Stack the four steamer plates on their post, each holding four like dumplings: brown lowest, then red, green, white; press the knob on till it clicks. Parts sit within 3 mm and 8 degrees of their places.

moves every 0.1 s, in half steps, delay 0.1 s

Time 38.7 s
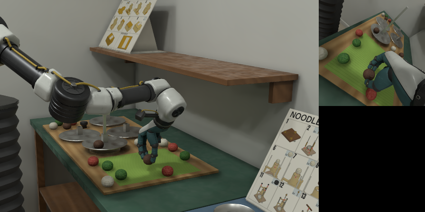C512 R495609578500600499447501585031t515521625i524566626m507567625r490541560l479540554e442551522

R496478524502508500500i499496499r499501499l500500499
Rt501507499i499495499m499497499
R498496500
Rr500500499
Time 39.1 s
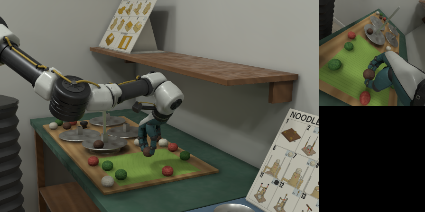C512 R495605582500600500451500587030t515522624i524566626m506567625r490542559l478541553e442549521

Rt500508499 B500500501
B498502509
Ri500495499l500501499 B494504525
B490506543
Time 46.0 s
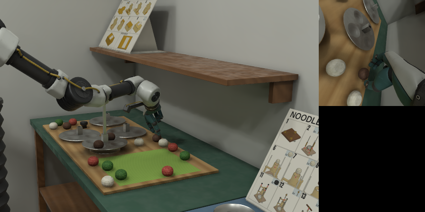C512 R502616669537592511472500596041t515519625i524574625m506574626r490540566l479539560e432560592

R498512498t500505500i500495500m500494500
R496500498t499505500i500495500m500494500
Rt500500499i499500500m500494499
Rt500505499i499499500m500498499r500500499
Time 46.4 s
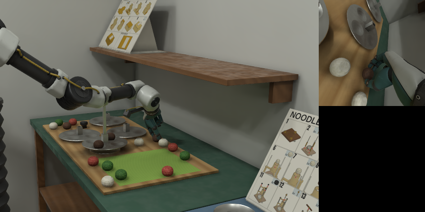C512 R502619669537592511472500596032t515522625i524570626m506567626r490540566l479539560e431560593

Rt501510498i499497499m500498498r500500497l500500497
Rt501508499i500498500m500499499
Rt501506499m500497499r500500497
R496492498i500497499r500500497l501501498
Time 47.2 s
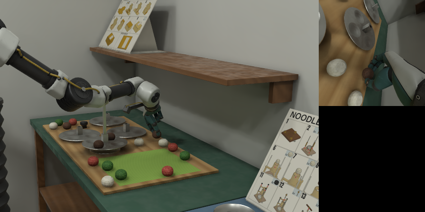C512 R502614669537592511472500596030t515524624i524569625m506567625r490540561l479540555e432561591

R457452479500496500500m500497499
R446452476500494500500t500507499r499501499l500501499
R436452474500494502500i499497500m500496499
R426450475500494502500r500501499
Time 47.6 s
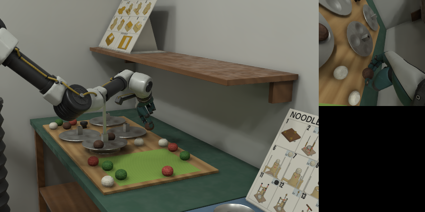C512 R493604665537592512469500595029t515524624i524569625m506567625r490541559l478541553e433565579

R415448482498496502500t500507499i500496500r500501499l500500499
R407446490496496502500
R402452502494500500500
R398458509494502498500
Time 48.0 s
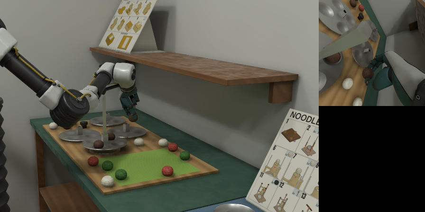C512 R476594662536593512467501594028t515524625i524568626m506566625r490542558l478541552e433567567

R392470509494504498500
R392482501496504498500
R397500481498504498500
R407514458502504498500
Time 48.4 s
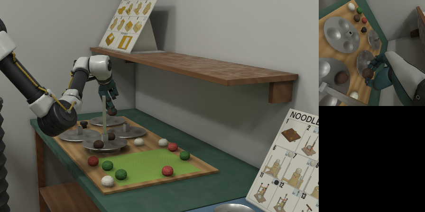C512 R454590663538592508469505595028t515525625i524568626m506566625r490542558l478541552e422576571

R424532437504504500500
R443544428506504502500
R465546432506502502500
R480540447504500502500
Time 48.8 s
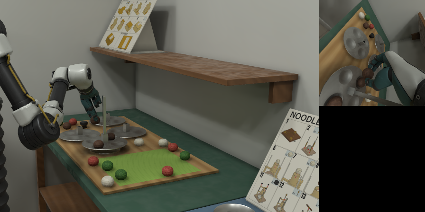C512 R440597651538592510472502596028t515525625i524568626m506566625r490542558l478541552e411583557

R492522472502500502500
R495508492
hold
Rt501507498i499497499r500500499
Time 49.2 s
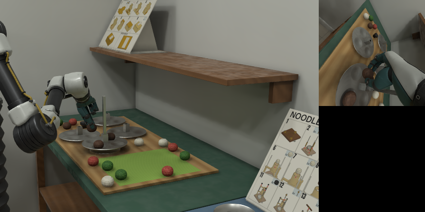C512 R438602645538592511472500596028t515525625i524568626m506566625r490542558l478541552e412580544

hold
hold
R500498502
hold
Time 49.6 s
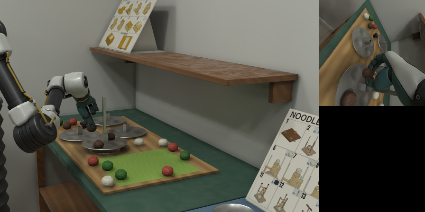C512 R438602646538592511472500596028t516525624i523568625m506566625r490542557l478541552e412580545

hold
hold
R498532502
R498560502
R496562500
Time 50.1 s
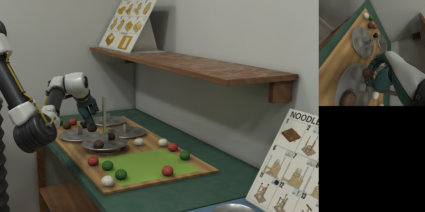C512 R439604646538592511472500596028t516525624i523568625m506566625r490542557l478541552e411581545

R496536500
R498516500
hold
hold
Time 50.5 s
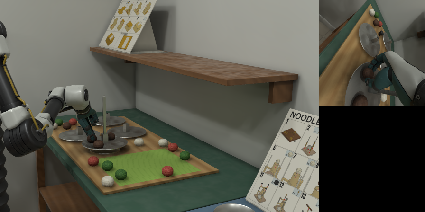C512 R438613646538592511472500596028t516525624i523568625m506566625r490542557l478541552e404584545

hold
Rt500503500i500498500m500498500
Rt500499500i500499500m500499500
Rt500498500i500502500m500502500
R498492502t500496500i500505500m500505500
R498474502t500490500i500511500m500513500r500500502l500500502
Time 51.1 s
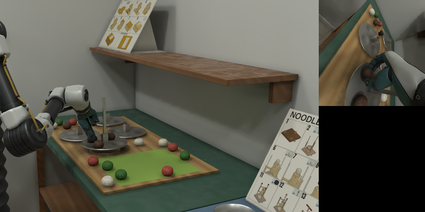C512 R438613646538592511472500596030t516523624i523569626m507567626r490542557l478541552e405584545

R494456506t500491500m500512500
R482452531498500504500r500497504l501497503
R468460560497500510500i500502500r500497504l501498503
R458478585497500514500r500498504l501499503
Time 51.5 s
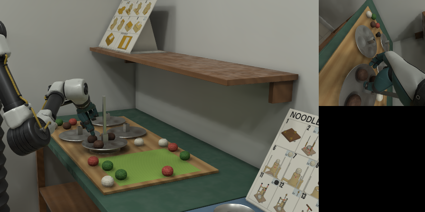C512 R437607648537592511472500596051t515514624i524579626m507580626r490541560l478540554e406584549

R452494595497500514500
R448504598495500514500r500500502l500500502
R448506596495500516500r500500502
R448506594495500516500l500500502
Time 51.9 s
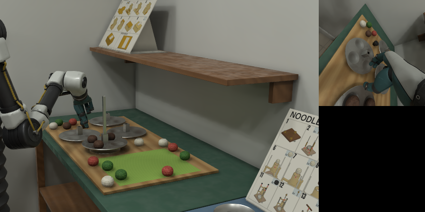C512 R428605667527596508472499596052t515513624i524580626m507580626r490539564l479539557e392589576

R448506592497500514500r500501501
R446506592497500512500r500501501
R444506592497500512500
R446504592497500514500
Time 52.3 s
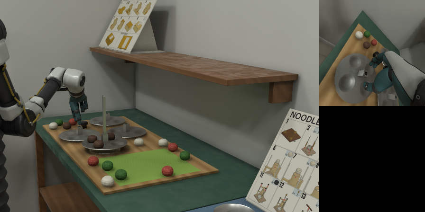C512 R418607686516599505472500596052t515513624i524580626m507580626r490540566l478539559e382585597

R446504590495500514500
R446504588495500512500
R445504584497500512500
R454504569499500510500
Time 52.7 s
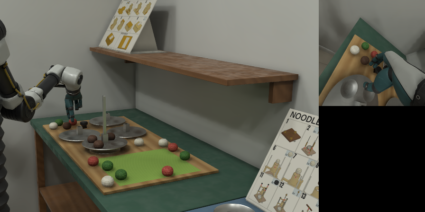C512 R407609706506600501472501596052t515513624i524580626m507580626r490540566l478539559e378575614

R465502550499500508500
R482498525
hold
hold
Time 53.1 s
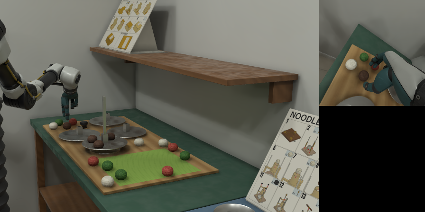C512 R400610717500600499472501596052t515513624i524580626m507580626r490540566l478539559e378567623

hold
hold
hold
R498524500t500505500i500495500m500494500
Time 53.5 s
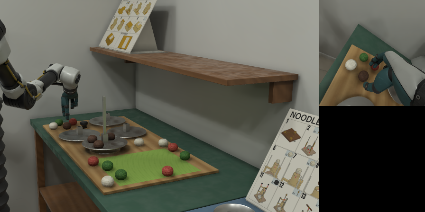C512 R400610717500600500472500596052t515513624i524580626m507580626r490540566l478539559e378568623

R498548498
R498550496t499505500i500495500m500494500
R498532498t499504500i500494500m500494500
R498516498t500504500i500494500m500494500
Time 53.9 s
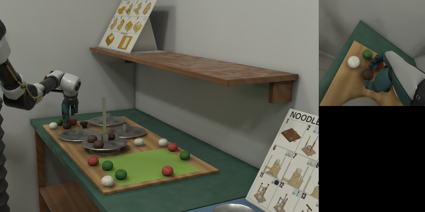C512 R400618717500600500472500596041t515518624i524574626m507574626r490540566l478539559e378568622

Rt500504500i500494500m500494500
Rt500504500i500494500m500494500
Rt500501500i500499500m500499500
Rt500505499i500498499m500498498r500500499l501500499
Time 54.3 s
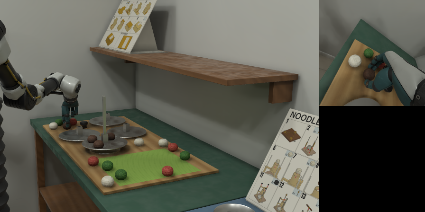C512 R400620717500600500472500596033t515520625i524568626m507568626r490540566l478539559e378568622

Rt501508498i500497499m500497498r500500497l501500497
hold
R498492500t501508499i499496499m500495499r500500497l501500497
R498474500r500500497
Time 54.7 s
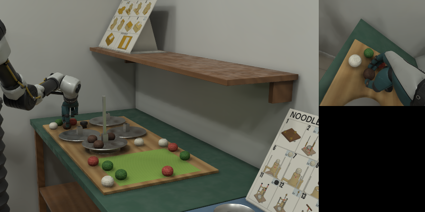C512 R400620717500600500472500596031t515522624i524568625m507568625r490540563l479539557e378568622

R498458500r500500497l500500498
R498466498
R498484498t500507499m499497499r500501497l500501498
hold
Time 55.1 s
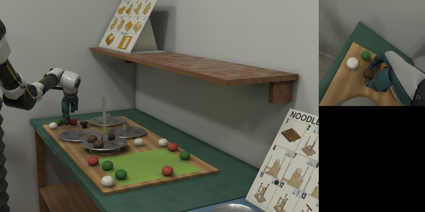C512 R400615717500600500472500596030t515522624i523567625m507567625r490540560l479539554e378568622

hold
Rr499501499l500501499
hold
R496494496
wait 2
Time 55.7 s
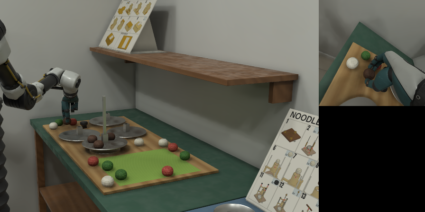C512 R400614717500600500472500596029t515523624i523567625m506567625r490541558l478541552e378568622

hold
B500500499
B500501489
B499502471
B498502455
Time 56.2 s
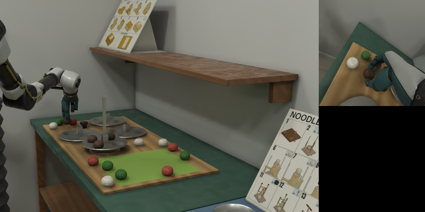C512 R401614717500600500473500596029t515523624i523567625m506567625r490541558l478541552e378568622

R498496498 B498503449
B498503454
B498502468
hold
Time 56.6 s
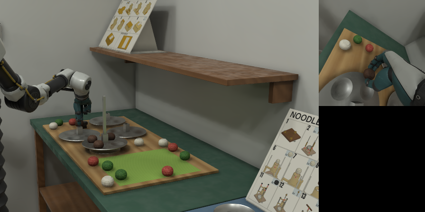C512 R418614705500600500486500599029t515523624i523567625m506567625r490541558l478541552e383568614

hold
hold
Rt499507499i500496500m500496500r500501499
hold
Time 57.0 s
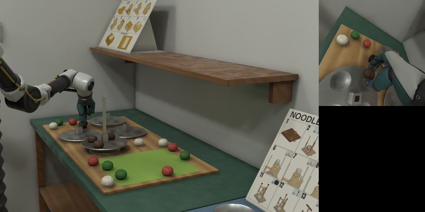C512 R421614703500600500488500599029t515523624i523567625m506567625r490541558l478541552e383568613

hold
hold
hold
R523490480498504500500
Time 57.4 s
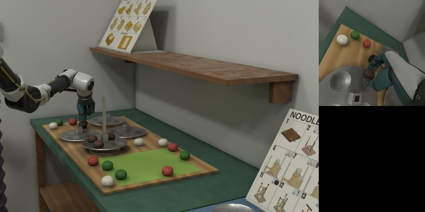C512 R420614703500600500488500599029t514523624i524566626m506567626r490542557l478541552e383568613

R549482459498510502500
R572476441498514504500
R580474433498516504500
R584474430496518504500
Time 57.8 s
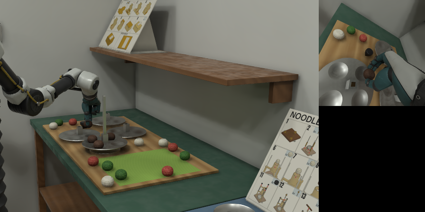C512 R429612696498600499494501600028t514523624i524566626m506567626r490542557l478541552e388571608

R584472430496518504500
R583472428496518504500t502507499m500496498
R581472426496516504500
R579474425496518504500
